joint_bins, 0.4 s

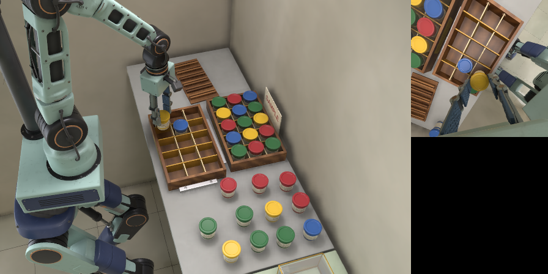R joints -22 3 9 137 0 40 70, 294 156 121, 0 1 -100, -63 -78 0, 48. Torso joints 315. Base. Camera 255 -836 1130, 12 65 -75, 98 -18 0

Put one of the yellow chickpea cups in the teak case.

129 127 126 129 128 128 125 80 128 128 128 128
